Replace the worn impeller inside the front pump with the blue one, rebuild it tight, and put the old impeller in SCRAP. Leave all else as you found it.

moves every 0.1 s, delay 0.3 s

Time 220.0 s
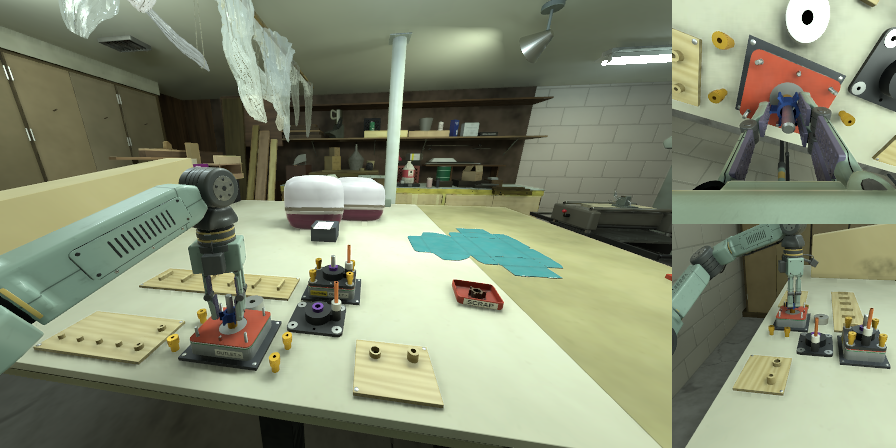C516 R442576344500600500598501521035e416548264

hold
R501500501
hold
hold
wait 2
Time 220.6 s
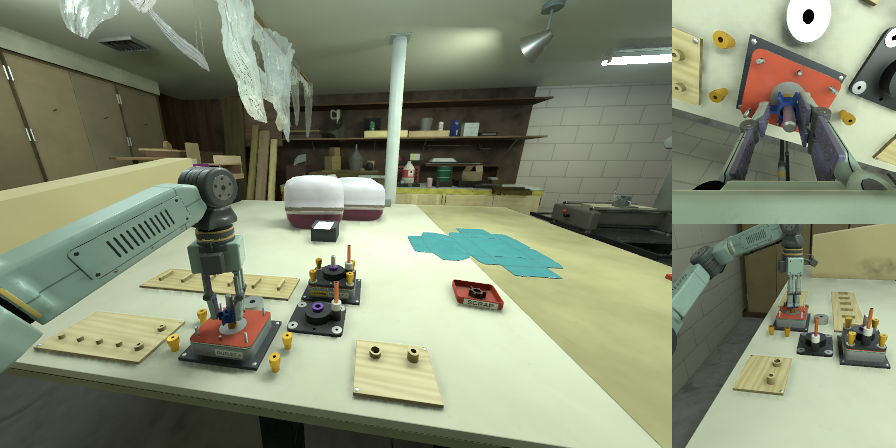C516 R442576344500600500598500521035e416548264

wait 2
R500502500
R500504500
R500505500
R500506500
hold
R500507500
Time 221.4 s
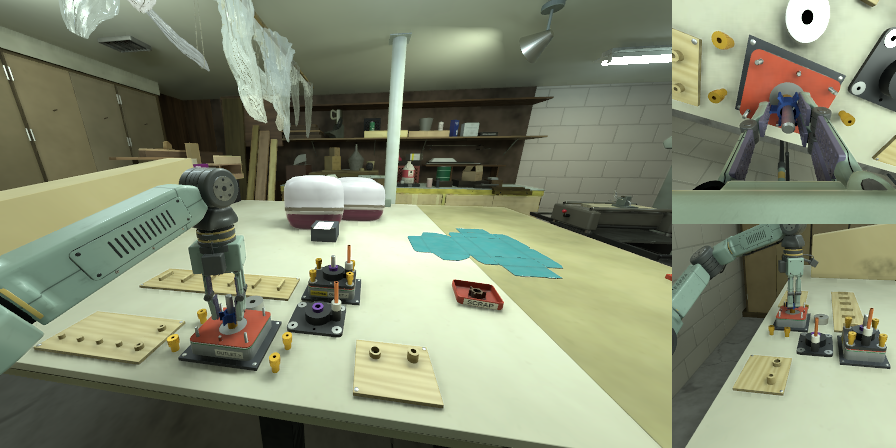C516 R442576344500600500598500521035e415548264

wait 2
R500505500
R499503500
R499501500
R499500500
R499499500
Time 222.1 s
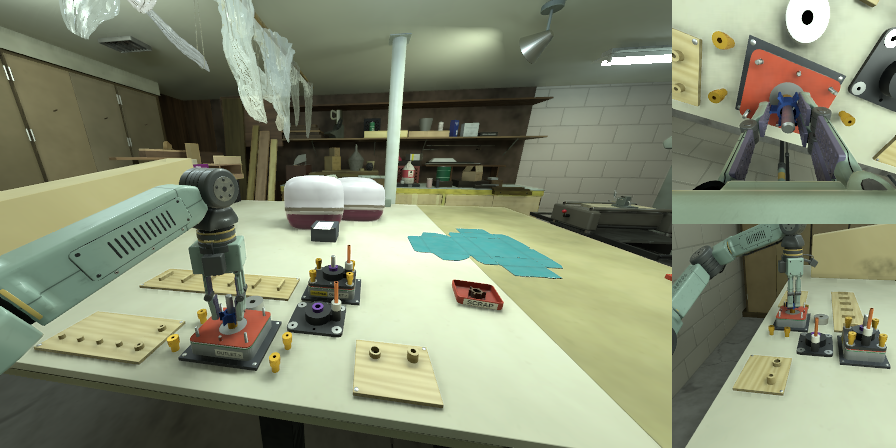C516 R442576344499600500598501521035e415548264

hold
hold
hold
hold
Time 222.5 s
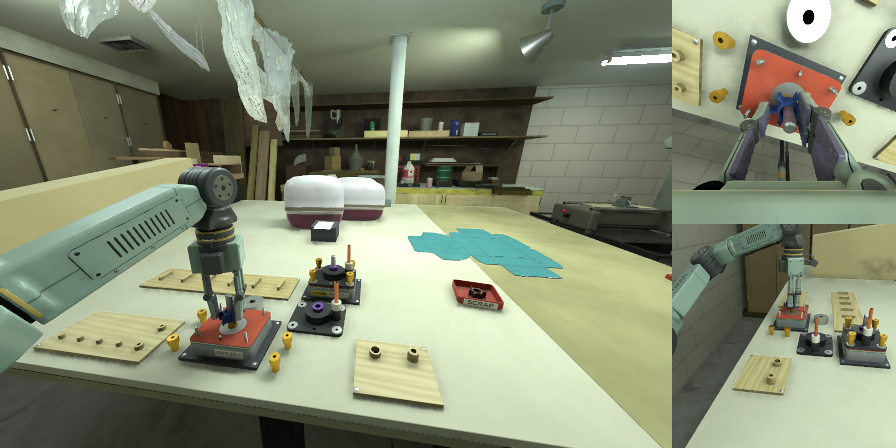C516 R441576344500600500598500521035e416548264

R501500500
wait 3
R500502500
R500503500
R500504500
R500505500
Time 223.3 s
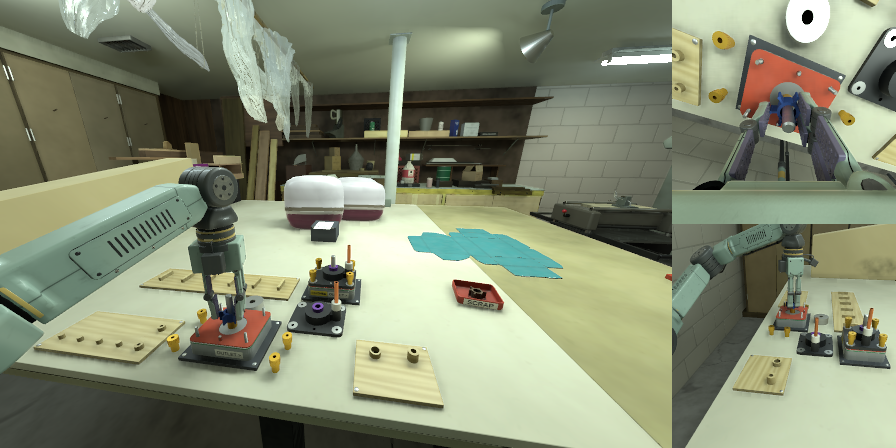C516 R442576344500600500598501521035e416548264

R500507500
R500508500
hold
hold
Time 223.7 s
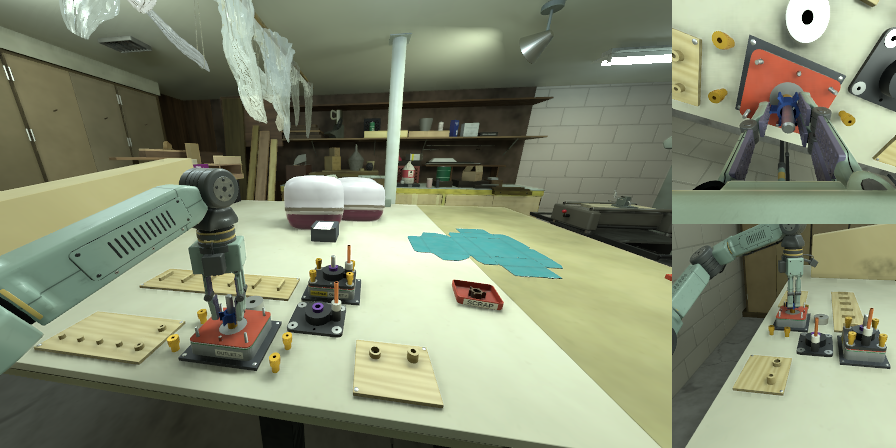C516 R442576344499600500598501521035e415548264

R499506500
R499504500
R499502500
R499500500
R499499500
hold
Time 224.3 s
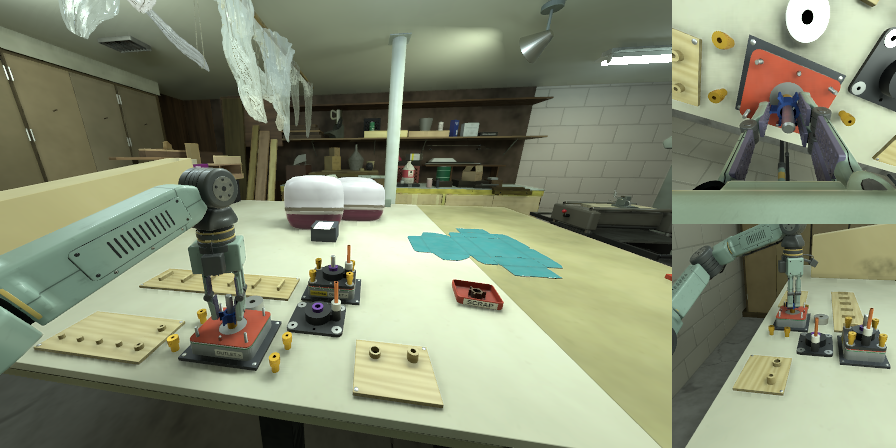C516 R442576344500600500598500521035e415548264

hold
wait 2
R501500500
hold
hold
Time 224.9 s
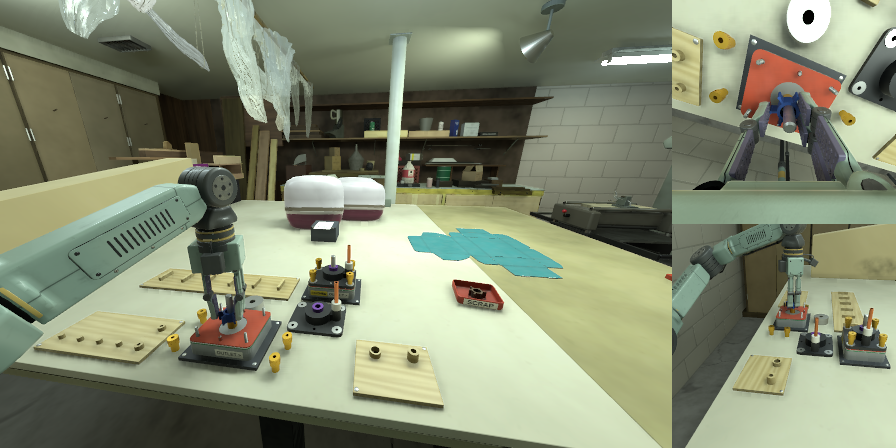C516 R441576344500600500598501521035e416548264

hold
hold
R500500501
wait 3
R500502500
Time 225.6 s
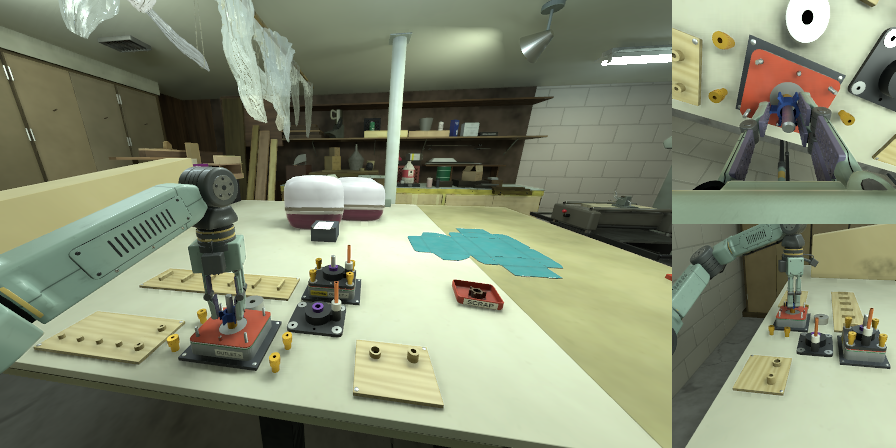C516 R442576344500600500598500521035e416548264

R500503500
R499504500
R499505500
R499507500
R500508500
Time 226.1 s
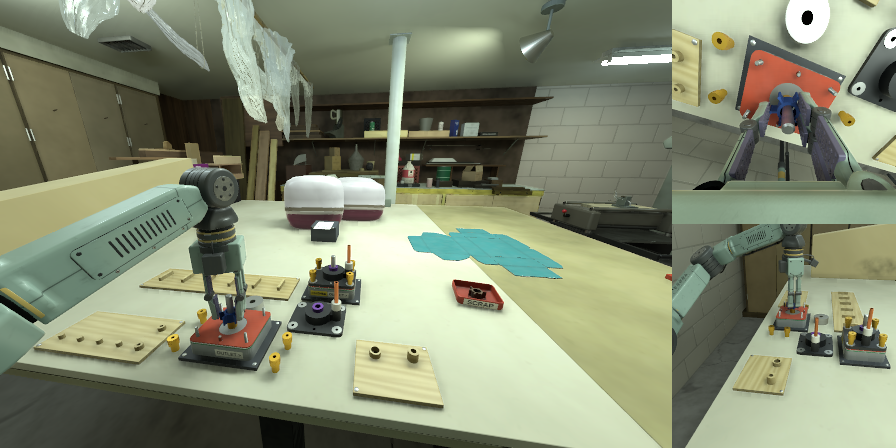C516 R442576344499600500598501521035e416548264

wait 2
R499506500
R499504499
R499502499
R499500499
R499499499
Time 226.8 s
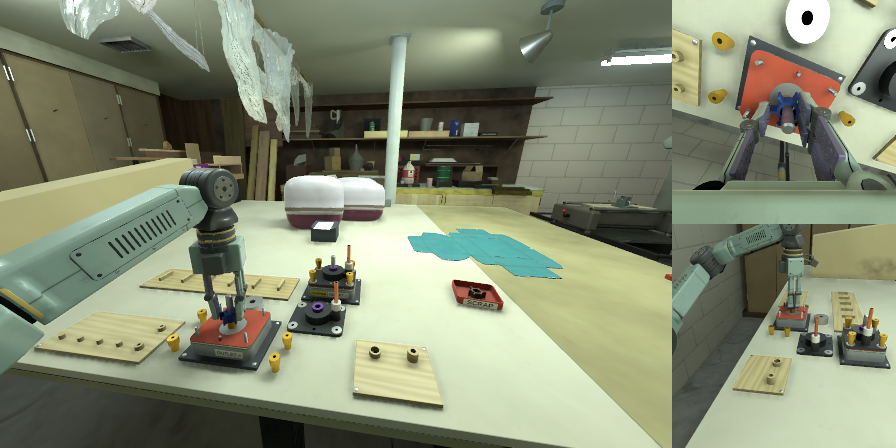C516 R442576344499600500598501521035e415548264

hold
hold
hold
R500500501
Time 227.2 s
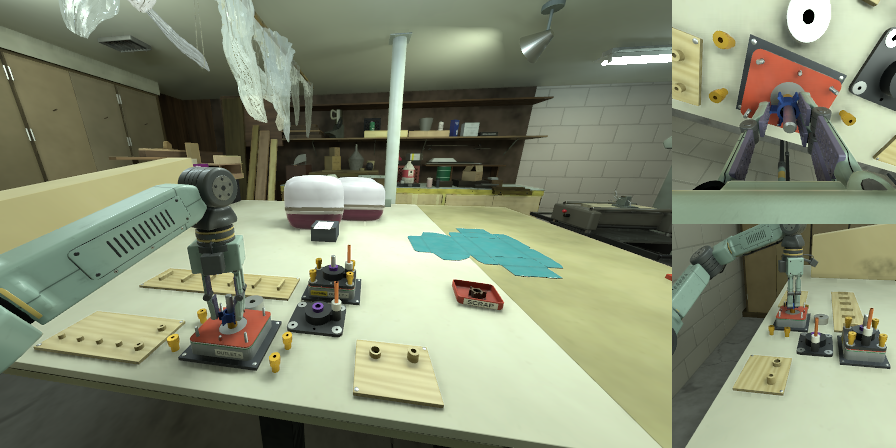C516 R441576344500600500598500521035e416548264

R501500501
hold
hold
hold
hold
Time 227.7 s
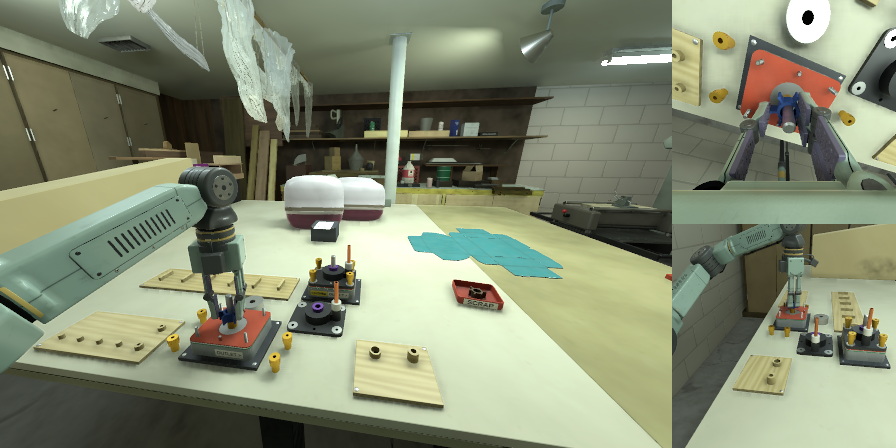C516 R442576344500600500598501521035e416548264

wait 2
R500502500
R500504500
R500505500
R500507500
R499509500
R499510500
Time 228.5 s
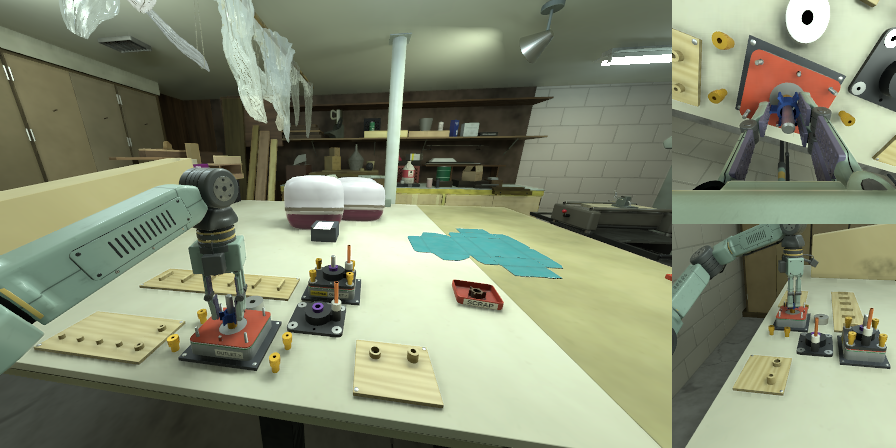C516 R442576344499600500598501521035e416548264

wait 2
R499508500
R499505500
R499502500
R499500500
R499499499
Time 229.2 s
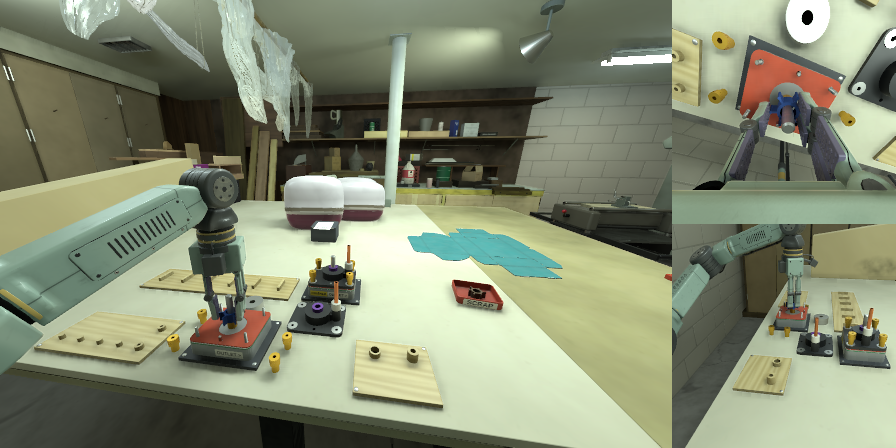C516 R442576344499600500598501521035e415548264

hold
hold
hold
R500500501
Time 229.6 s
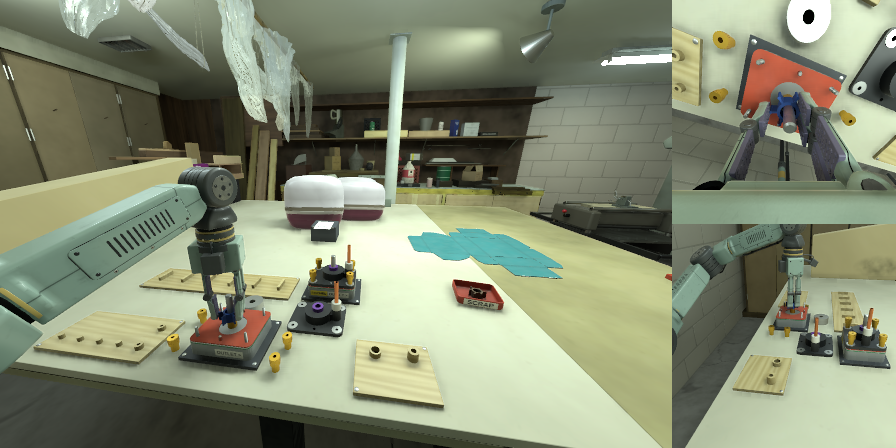C516 R441576344500600500598500521035e416548264

hold
R501500501
hold
hold
hold
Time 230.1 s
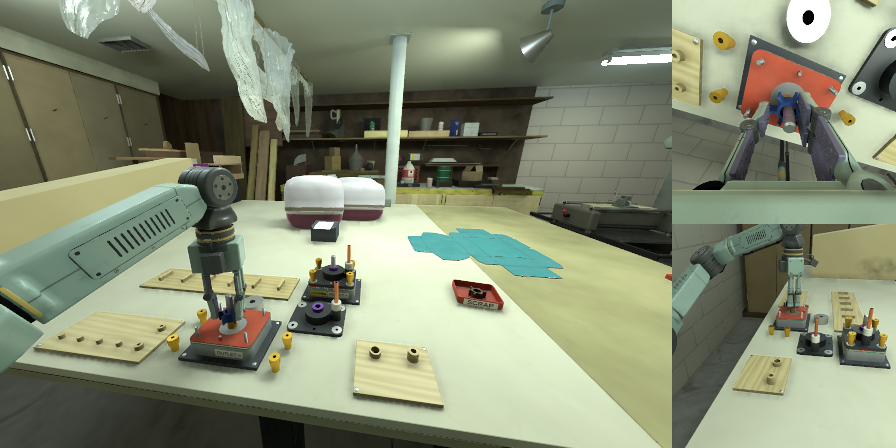C516 R441576344500600500598500521035e416548264

hold
R499500499
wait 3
R500502500
R500504500
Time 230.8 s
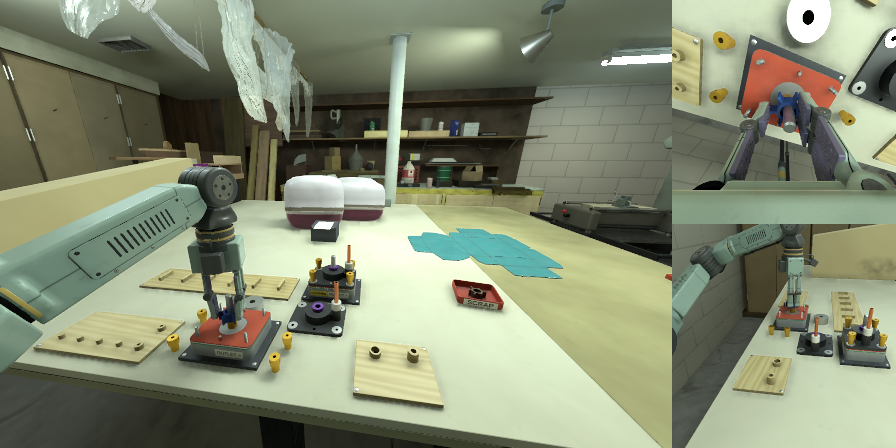C516 R441576344500600500598500521035e416548264

R500505500
R500507500
R500509500
R500510500
hold
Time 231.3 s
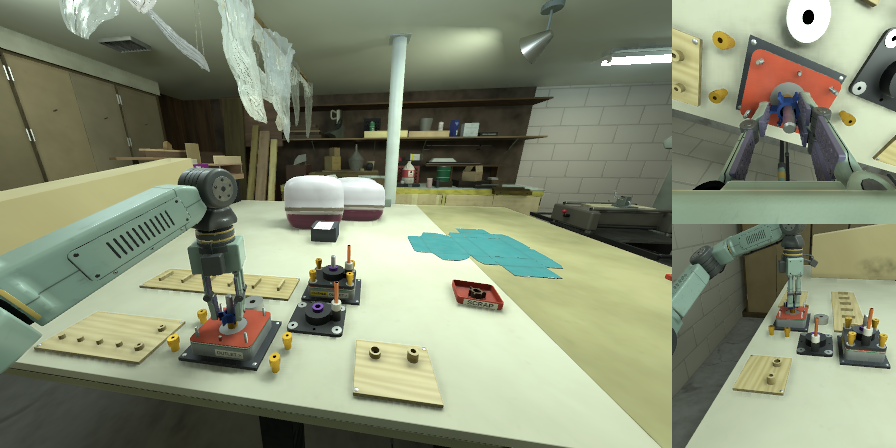C516 R441576344500600500598500521035e415548264

hold
R500508501
R500505501
R500502500
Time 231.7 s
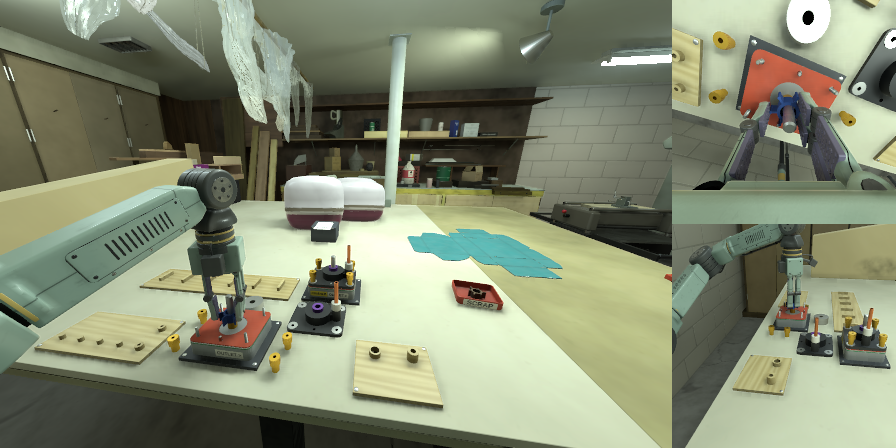C516 R441576344499600501598500521035e415548264

R500500500
R500499500
hold
hold
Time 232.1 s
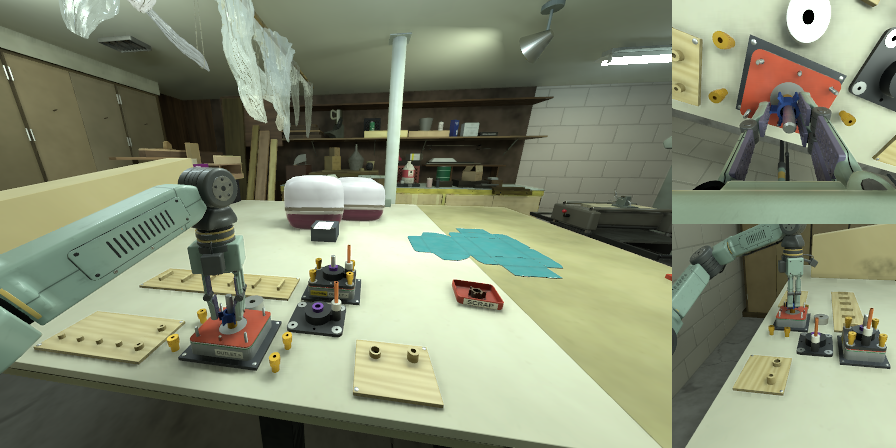C516 R441576344500600500598500521035e416548264

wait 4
R500500501
R501500501
hold
hold
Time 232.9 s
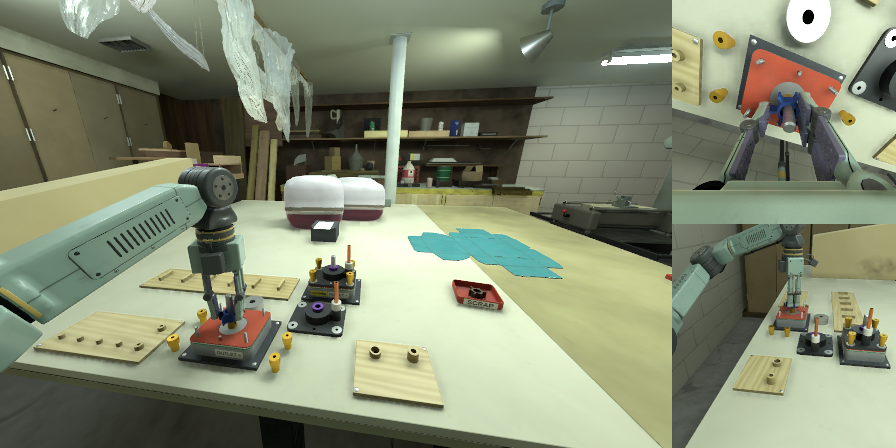C516 R441576344500600500598500521035e416548264

hold
R500502500
R500504500
R500504500
R500506500500500499500
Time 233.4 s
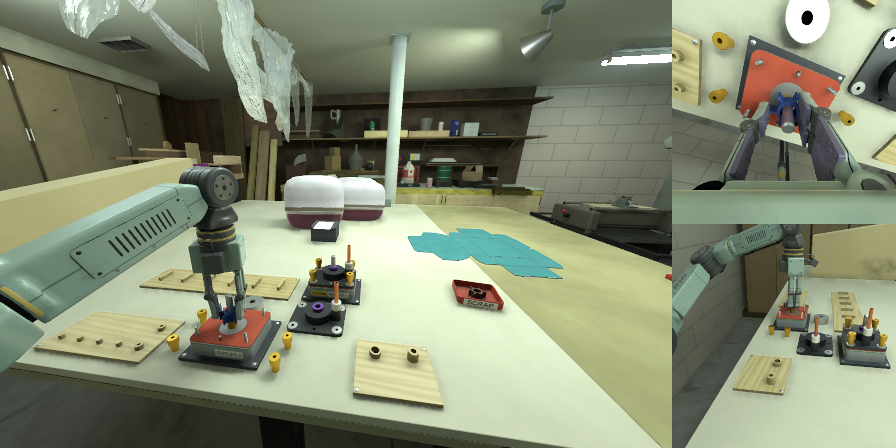C516 R442576344500600500598500521035e416548264

R499508500
R500509500
R500511500
R500512500
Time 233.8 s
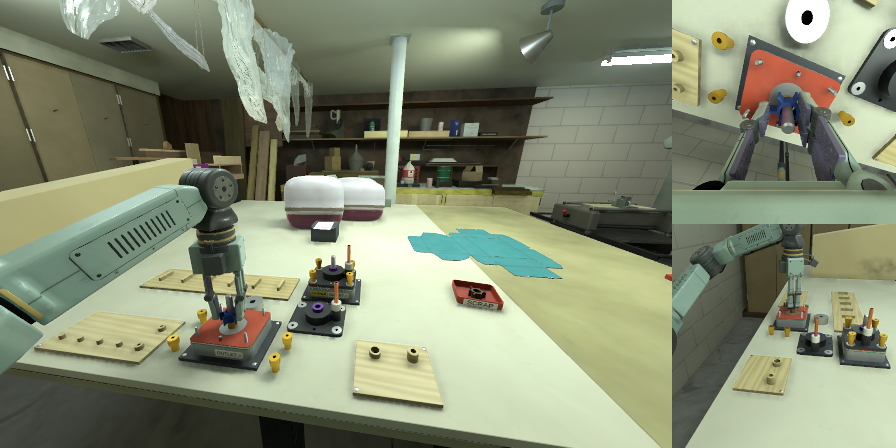C516 R442576344500600500598500521035e415548264

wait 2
R499509500
R499506500
R499503500
R499500500
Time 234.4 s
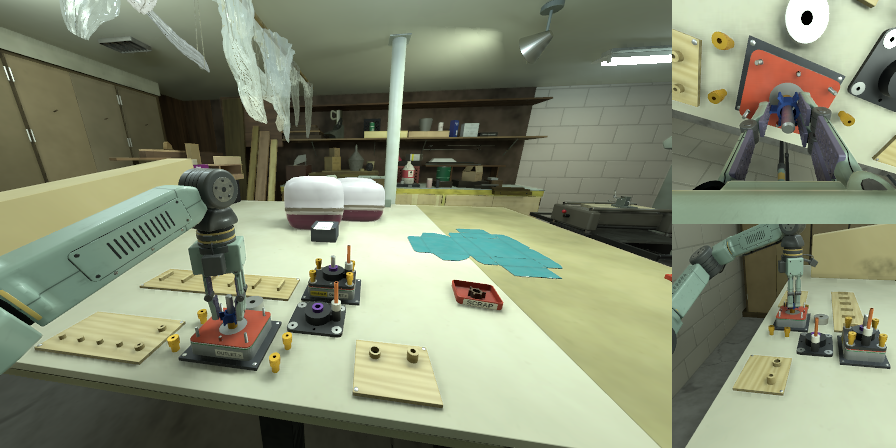C516 R442576344500600501598500521035e415548264

R499499499
hold
hold
hold
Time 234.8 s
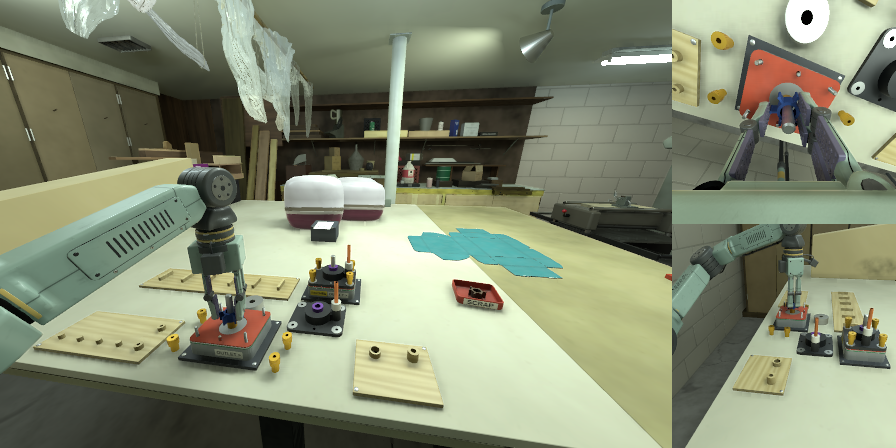C516 R442576344500600500598500521035e415548264

R500500501
R501500501
hold
hold
hold
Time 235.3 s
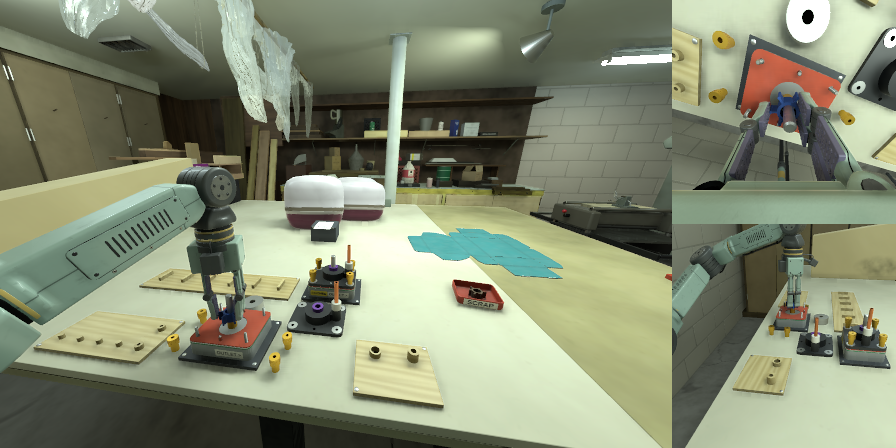C516 R441576344500600500598500521035e416548264

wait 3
R499502500
R499504500
R500504500
R500506500
R500508500
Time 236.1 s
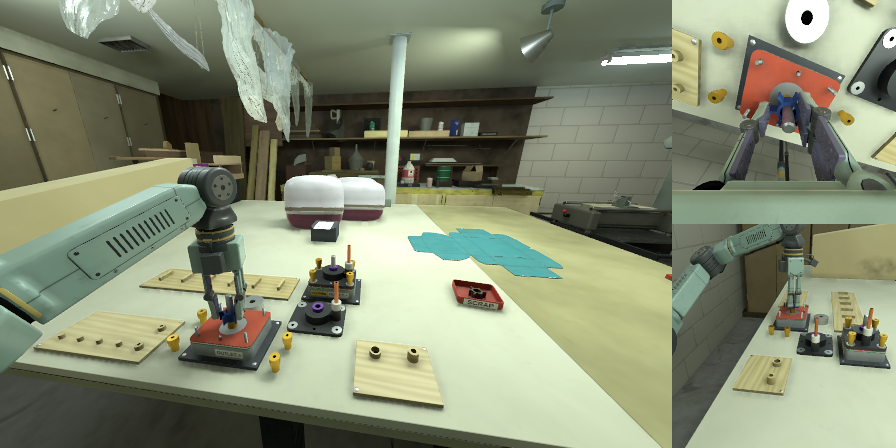C516 R442576344500600500598500521035e415548264

R500509500
R500511500
R500512500
hold
